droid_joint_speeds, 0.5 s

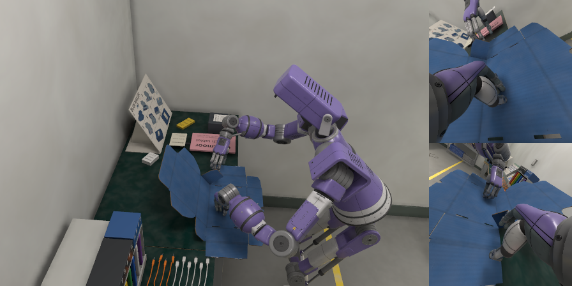R joints 51 39 -10 96 83 -82 -54, 497 -208 846, 7 17 -98, 32 93 19, 69, tips 15 5 124, 21 89 125, 4 89 125, -12 90 121. L joints 65 35 -47 104 66 -70 -28, 468 55 798, 0 0 -100, -27 96 0, 12, tips 15 -33 125, 21 -59 126, 4 -60 125, -12 -60 121. Torso joints 394. Base. Camera 479 1323 2065, 3 -82 -58, -100 -6 4

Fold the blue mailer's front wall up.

[-0.01, 0.02, 0.02, 0.01, 0.02, -0.01, -0.01, 0.39, 0.000, 0.014, 0.000, 0.000, -0.016, 0.000, 0.000, -0.014, 0.000, 0.000, -0.016, 0.000, 0.00, 0.00, 0.00, 0.00, 0.00, 0.00, 0.00, 1.00, 0.004, -0.003, 0.000, 0.000, 0.000, 0.000, 0.000, 0.000, 0.000, 0.000, 0.000, 0.000, 0.000, 0.000, 0.000, 0.000]
